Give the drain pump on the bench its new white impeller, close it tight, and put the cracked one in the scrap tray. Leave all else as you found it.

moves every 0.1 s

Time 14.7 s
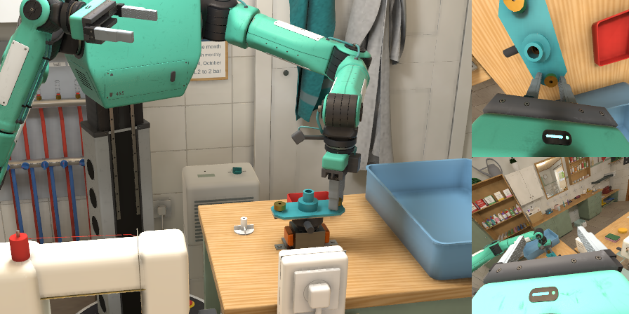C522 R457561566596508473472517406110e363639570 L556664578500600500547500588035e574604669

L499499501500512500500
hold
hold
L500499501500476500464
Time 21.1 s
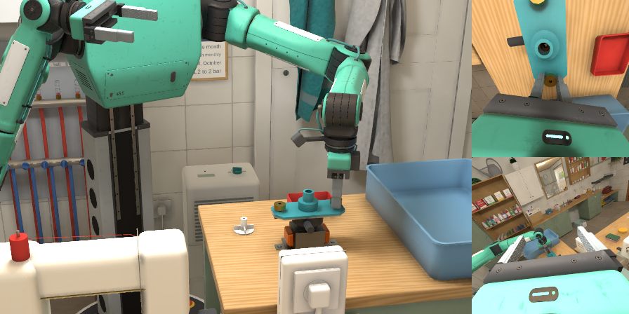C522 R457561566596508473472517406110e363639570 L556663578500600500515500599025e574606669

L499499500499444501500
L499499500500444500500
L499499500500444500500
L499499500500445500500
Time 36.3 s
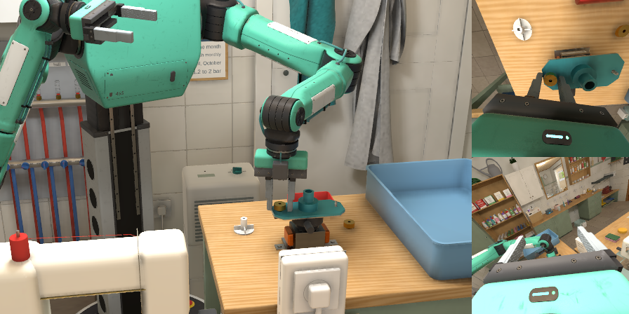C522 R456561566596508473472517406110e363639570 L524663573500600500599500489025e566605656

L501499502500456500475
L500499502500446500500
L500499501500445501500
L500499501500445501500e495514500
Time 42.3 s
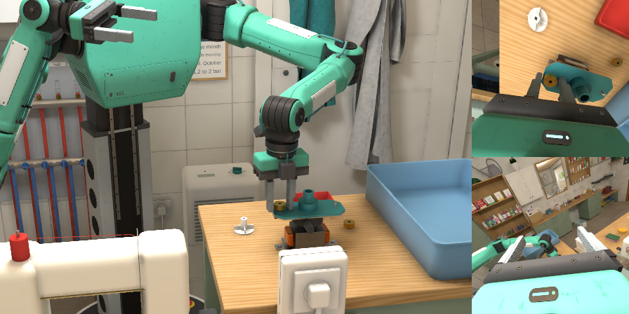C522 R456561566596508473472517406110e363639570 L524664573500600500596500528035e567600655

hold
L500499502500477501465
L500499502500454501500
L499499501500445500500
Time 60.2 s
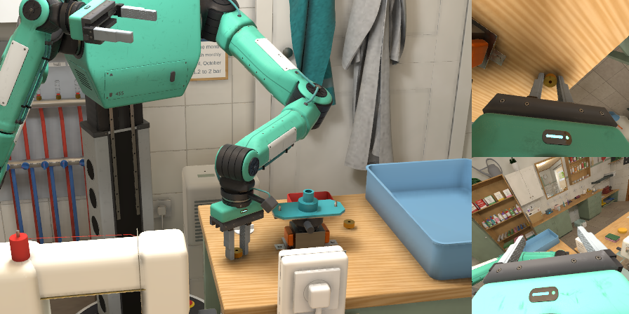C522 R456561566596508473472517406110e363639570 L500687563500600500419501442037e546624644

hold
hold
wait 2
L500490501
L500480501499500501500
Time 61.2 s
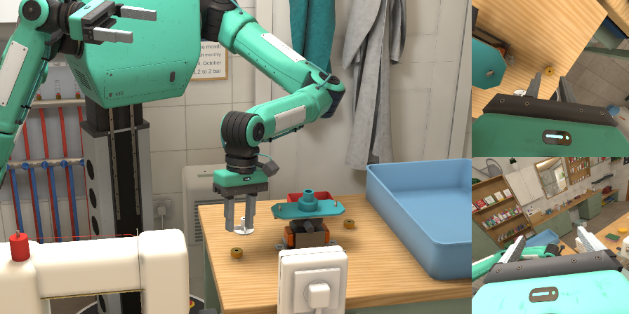C522 R456561565596508473472517406110e363639570 L502670563497599487413491452037e554618649

L524459510478519501500
L531464513475520500500
L536471516473521498500
L538475517472520496500
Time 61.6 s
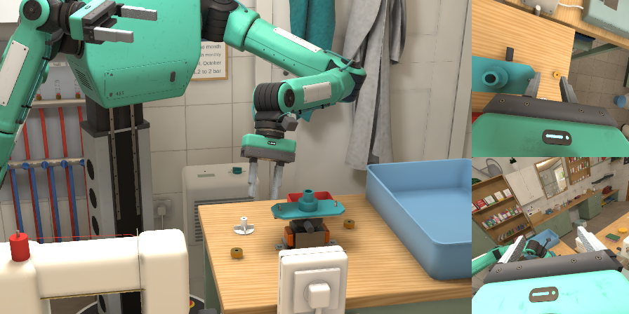C522 R457561566596508473472517406110e363639570 L516653569487586450402480491040e571615671

L540479518472518493500
L542481519473516492500
L540487518477513493500
L537494514481510494500
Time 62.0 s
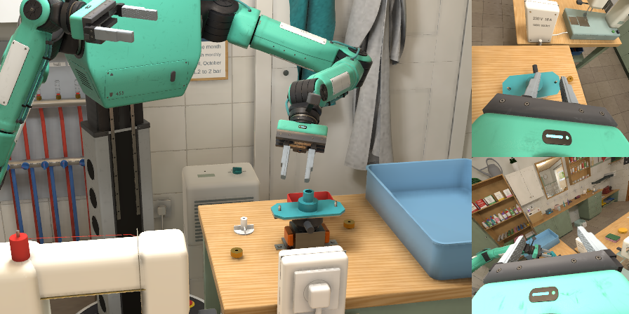C522 R457561566596508473472517406110e363639570 L534647576481564425402493519040e581613700

L527505506486507495500
L514513498491504496500
L504516493495502498500
L499515493
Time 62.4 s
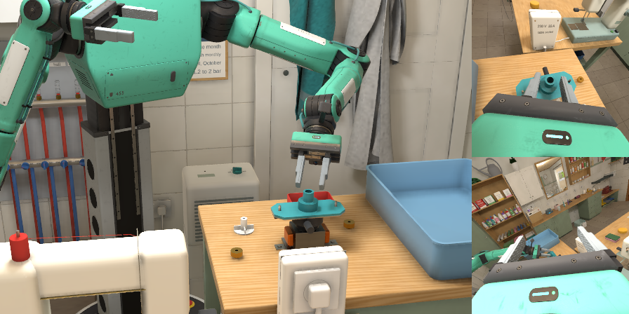C522 R457561566596508473472517406110e363639570 L540651576479555419403500525040e581615708

L497513494e498505491
L498511495
L498506498
hold
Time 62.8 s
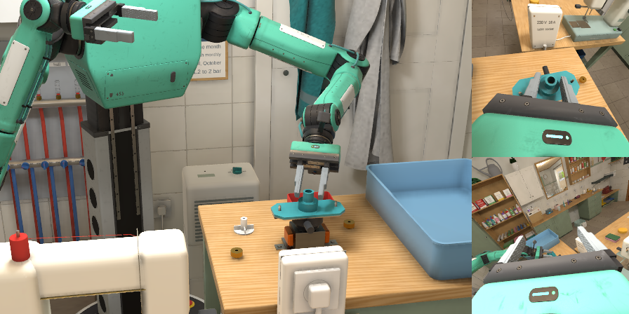C522 R457561566596508473472517406110e363639570 L539656574479555419403500525040e581617706

L499499501
hold
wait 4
L499500502500500500460
hold
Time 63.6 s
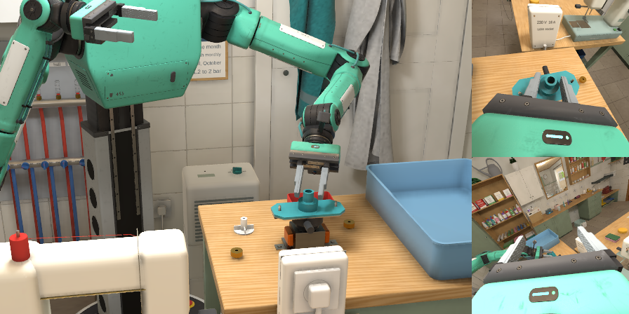C522 R457561566596508473472517406110e363639570 L539656573479555419403500525040e581617706

hold
hold
hold
hold
L499490501
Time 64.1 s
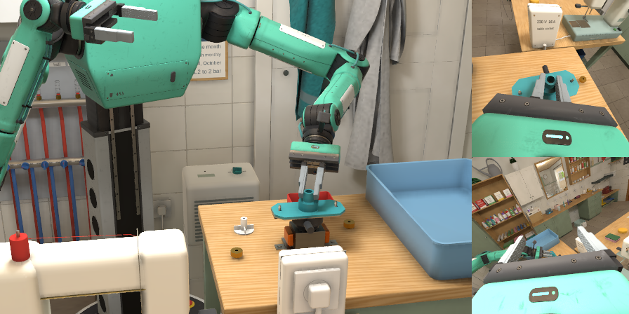C522 R457561566596508473472517406110e363639570 L539656574479555419403500525021e581617706

L498481501
L496475505
L491477510
L482489520
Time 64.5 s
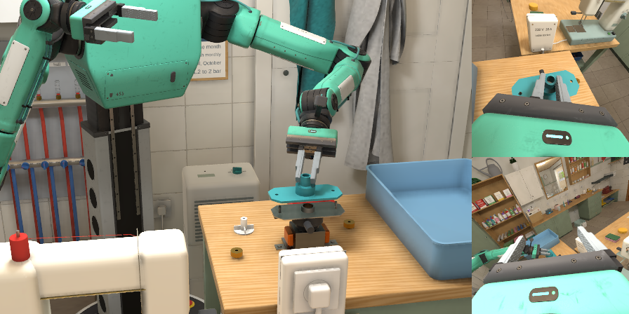C522 R457561566596508473472517406110e363639570 L538648576479555419403500525021e582614707

L475502529
L470512534e495512519
L469520535500499500500e494515520
L468523535e492518520
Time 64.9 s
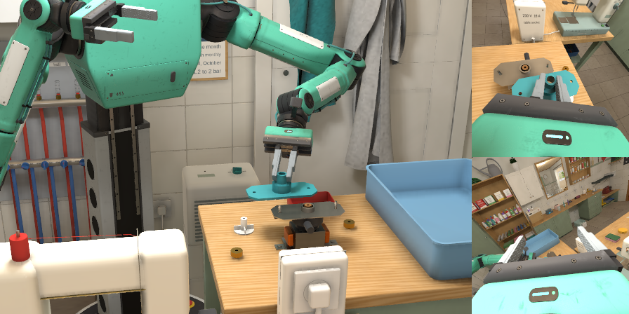C522 R457561566596508473472517406110e363639570 L524654591480555419403500524021e580619716

L469524535e489520521
L469524535e488520521
L470523533e485524522
L474521528500499500500e481527522
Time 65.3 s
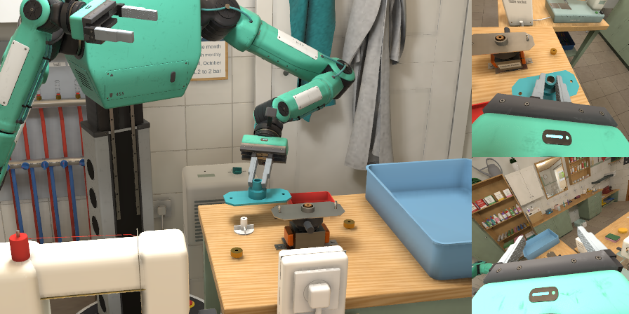C522 R457561566596508473472517406110e363639570 L511664606480555419403500524021e575629726

L480518522e477530522
L481516520e468537527
L484518517e460541530
L488522515e456538530
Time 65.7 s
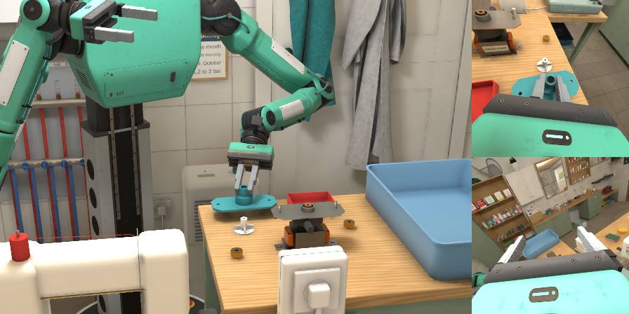C522 R457561566596508473472517406110e363639570 L504672614481555419403499523021e561644738

L492521510e465527523
L496516505e479515512
L499510501
hold
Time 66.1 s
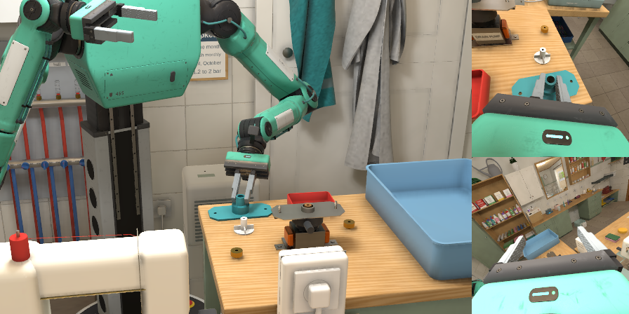C522 R457561566596508473472517406110e363639570 L502678616481555419403500523021e551651745

hold
L500500501
L500500501500500499521
hold
hold
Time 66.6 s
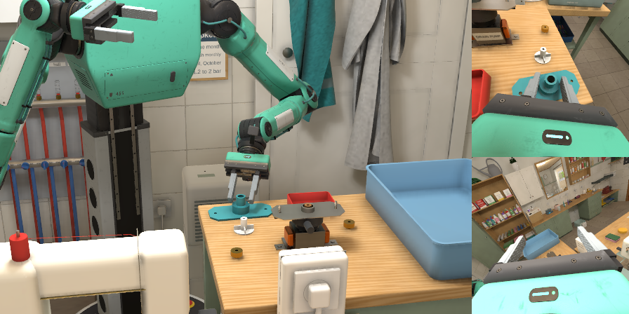C522 R457561566596508473472517406110e363639570 L502679616481555419403500523042e551651745

hold
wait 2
L500491505e497500504
L501483508e495500509
L503479508e497499508
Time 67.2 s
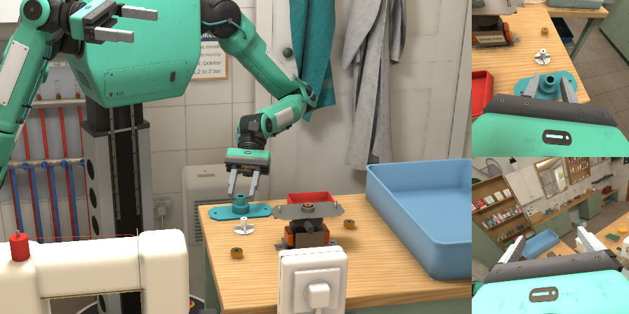C522 R457561566596508473472517406110e363639570 L503675617481555419403500523042e550651747

L507479504500501500500e501498503
L516480492500503500500
L524481478500504500503
L530484468501506500500
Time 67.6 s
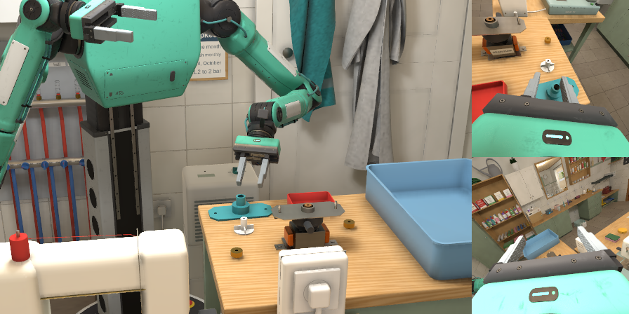C522 R456561566596508473472517406110e363639570 L510666613478556420404500526044e555648743

L531487465501507500503
L531487464501508499500
L531487464501508499500
L532486464501508499500
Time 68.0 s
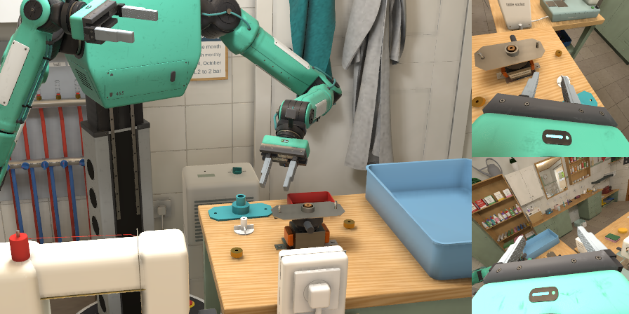C522 R457561566596508473472517406110e363639570 L522662599471557423407500536047e567640727

L531487464501508500500
L530490464501507500500
L527493465501506499500
L518500472501504499500
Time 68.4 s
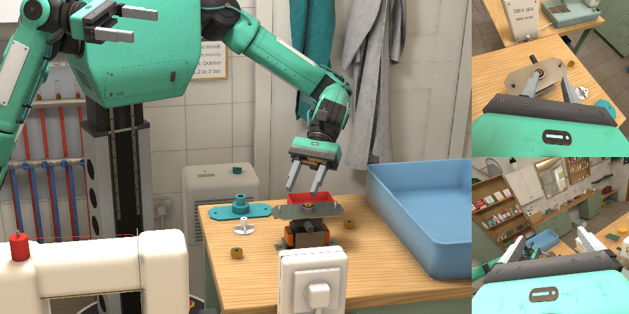C522 R457561566596508473472517406110e363639570 L536658583462559428411500546047e571636711

L508508480500502500500
L501512489
L498511494
hold
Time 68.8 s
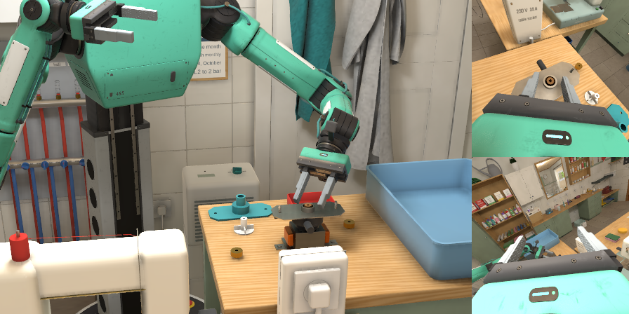C522 R457561566596508473472517406110e363639570 L539662574460559430413500549047e569638705

L499502500
hold
L499499501
hold
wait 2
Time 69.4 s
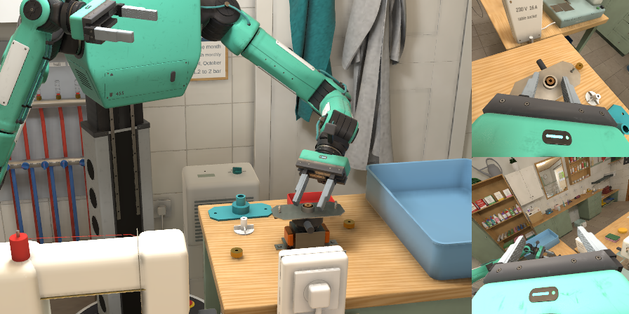C522 R457561566596508473472517406110e363639570 L539663574460559430413500549047e569639705

L499500501
L498500501500500500460
L498500501500500500460
L499499501500500500460
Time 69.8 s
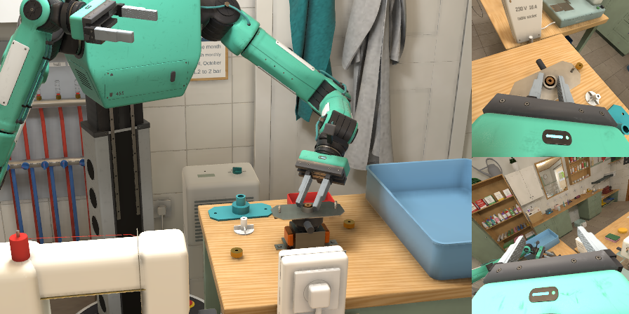C522 R457561566596508473472517406110e363639570 L538663574460559430413500549029e569639705

L499499501500500500471
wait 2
L500489501
L500480500
L503475495
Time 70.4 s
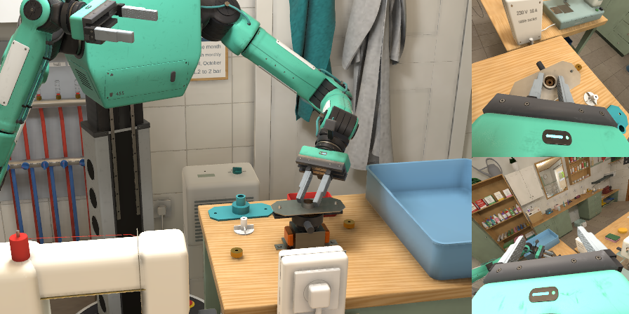C522 R457561566596508473472517406110e363639570 L539659574460559430413500549029e570637705

L508477488
L517486474500499500500
L524497461
L528506456499498500500
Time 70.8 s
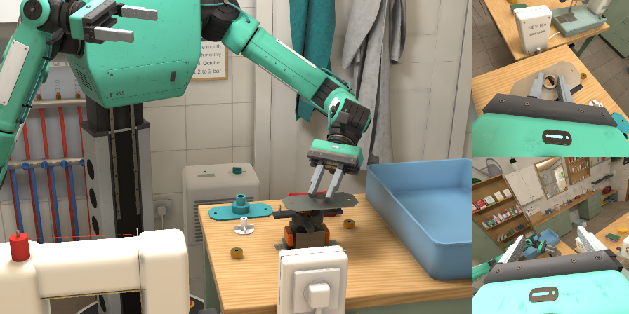C522 R457561566596508473472517406110e363639570 L546654563461559430413499549029e569635694

L529511455499497500500
L528518458500497499500
L525526463500497499500
L520537470
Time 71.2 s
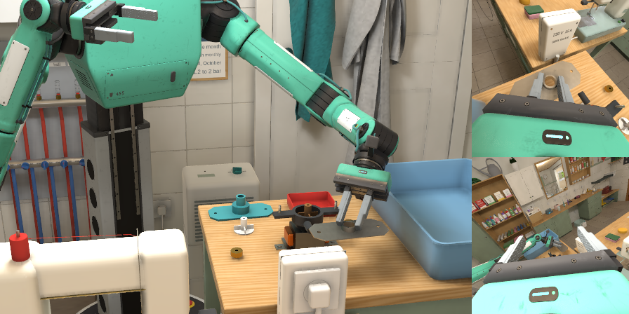C522 R457561566596508473472517406110e363639570 L556661546463559429411500546029e563634676

L514544479499498500500
L507543490
L502536498500498499500
L500526502
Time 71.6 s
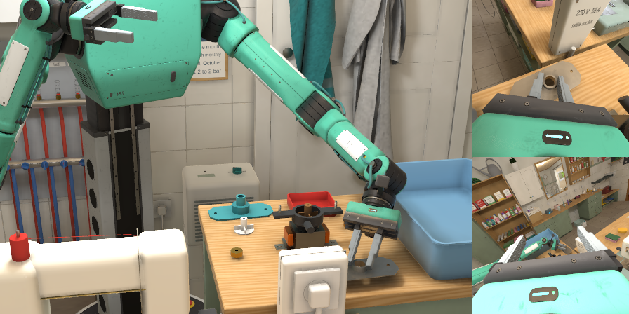C522 R457561566596508473472517406110e363639570 L561681538465559428410500544029e555638667

L500516502
hold
L499501501
hold
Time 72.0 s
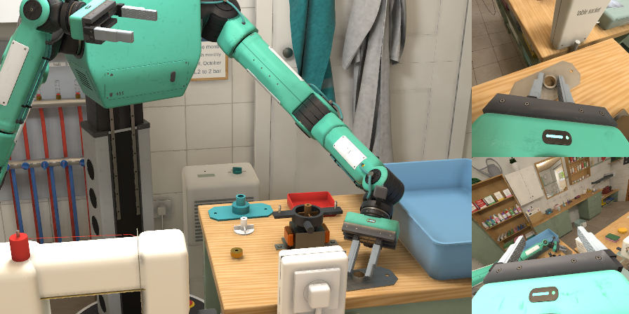C522 R457561566596508473472517406110e363639570 L561685538465559428410500543029e554639666

hold
L500499502500500500519
hold
hold
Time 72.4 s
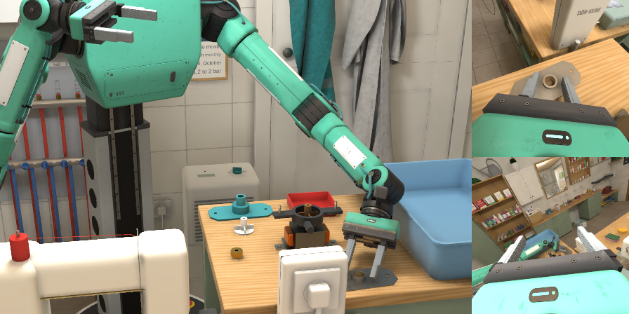C522 R457561566596508473472517406110e363639570 L562685538465559428410500543048e554639667

L499499501
hold
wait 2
L501491505
L503482509501500499497
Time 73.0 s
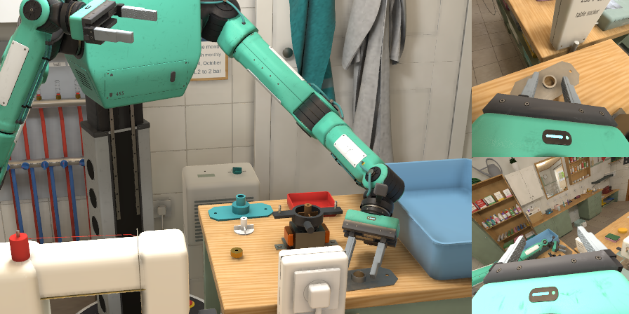C522 R457561566596508473472517406110e363639570 L562683539465560428410500543048e555639667

L505474515505500497500
L505468519510500495495
L501464525517501493500
L494465531522501490495e521469501
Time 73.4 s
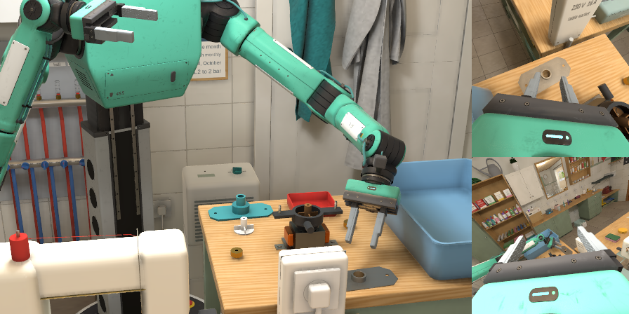C522 R457561566596508473472517406110e363639570 L563669548471575441410500544036e564631673

L484469536526500488500
L474477538528500488497
L467484537528501488500
L464489537527501487500
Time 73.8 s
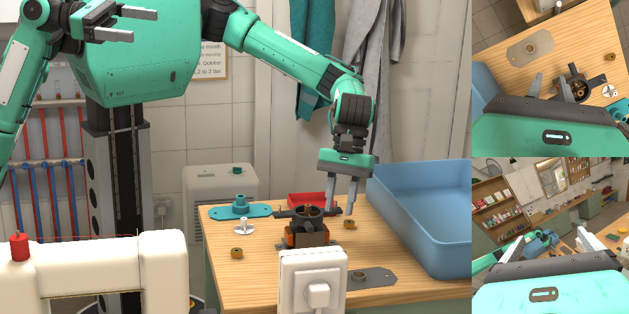C522 R457561566596508473472517406110e363639570 L554661562486594471410500543033e570618670

L464494534523500489500
L466498530519500492500
L475506521513501495500
L487512512507501497500
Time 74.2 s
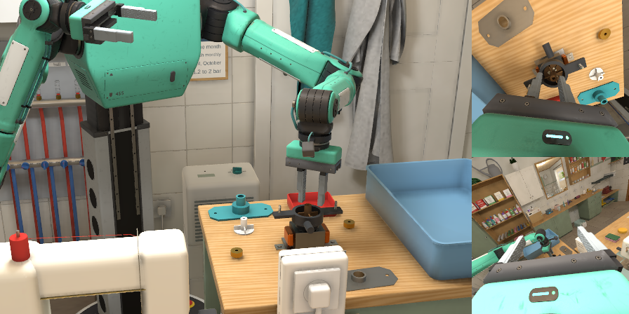C522 R456561566596508473472517406110e363639570 L541661574500600498410501543033e568615665

L494515506
L498513502501500500500
L499507501
hold
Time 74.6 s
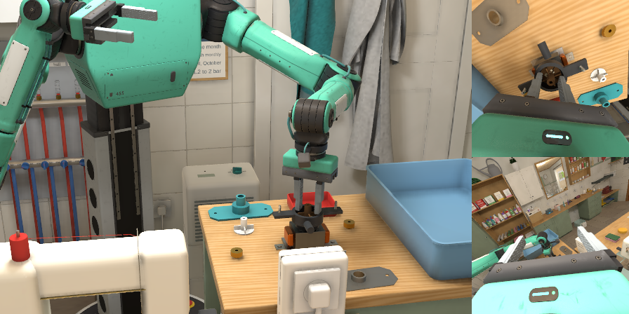C522 R457561566596508473472517406110e363639570 L540666575500600500410500544033e567617664

hold
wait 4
L500500503
L501500504500500500467
hold
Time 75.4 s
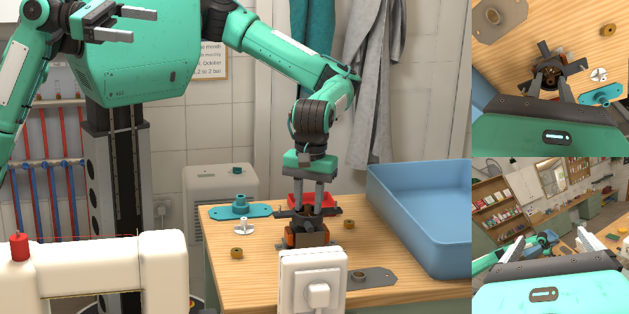C522 R456561566596508473472517406110e363639570 L540666576500600500410500544027e567617665

hold
hold
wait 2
L499493501
L499487501
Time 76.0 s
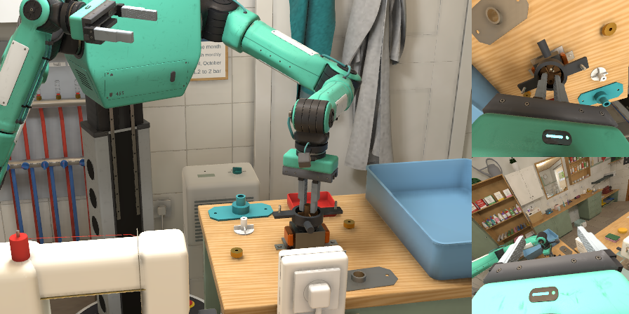C522 R457561566596508473472517406110e363639570 L540666576500600500410500544014e567617665

L500482501
L500480502
L499477502
L500479503
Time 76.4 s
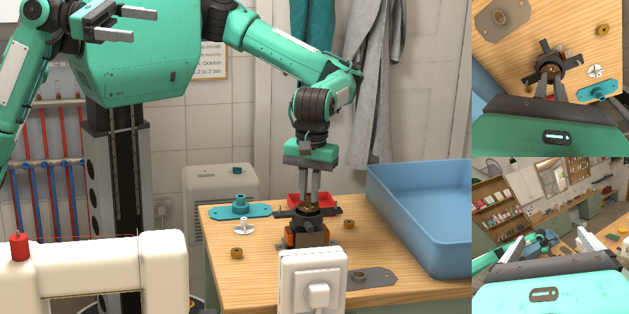C522 R456561566596508473472517406110e363639570 L540658576500600500410500544014e568614664

L501487510
L503496519
L506504532
L507510542
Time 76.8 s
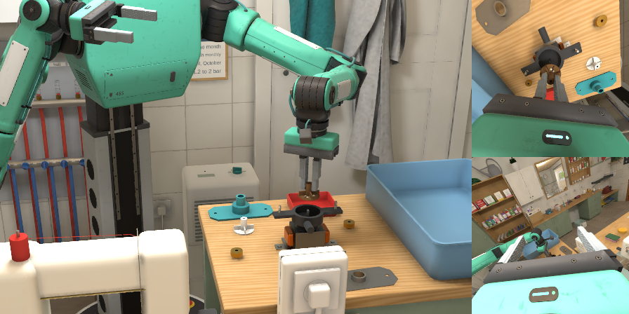C522 R456561565596508473472517406110e363639570 L541656583500600500410501544014e572613671

L508514547
L508516547
L507517547
L507517546
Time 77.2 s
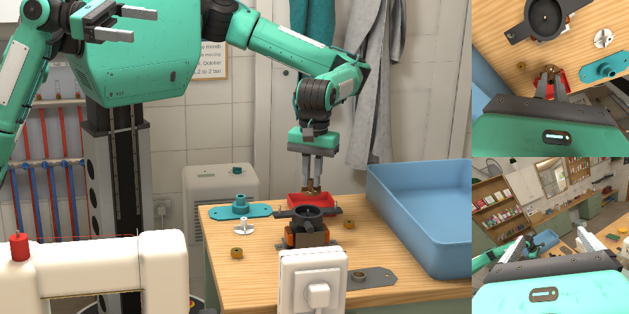C522 R457561566596508473472517406110e363639570 L545663604500600500410500544014e578616690

L507519542
L506521537
L504519524
L501515511
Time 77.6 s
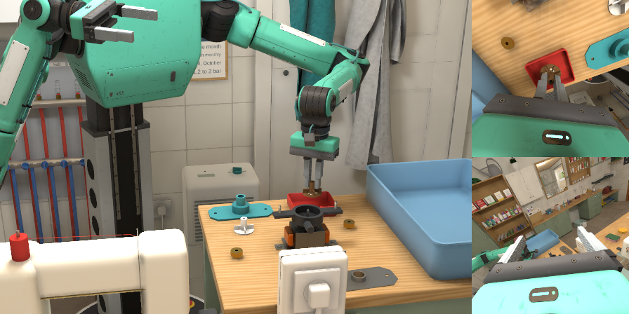C522 R457561566596508473472517406110e363639570 L548671619500600500410500544014e581616706

L499508503
L499502501
hold
hold
